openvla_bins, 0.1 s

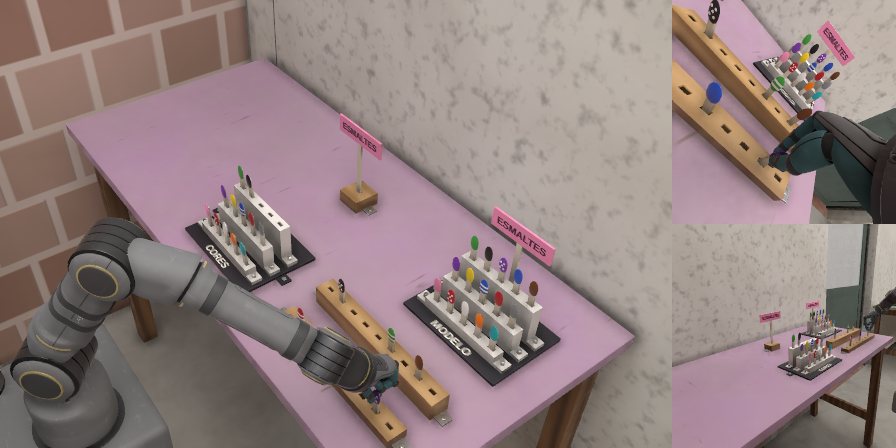R 64 273 1182, 0 75 66, 81 -39 45, 0, tips 13 31 105, 14 45 106, 5 36 62. Base. Camera 1046, 0 -75 -66

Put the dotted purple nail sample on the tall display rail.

128 123 124 128 128 128 0 128 129 128 128 127 128 128 128 127 128 128 128
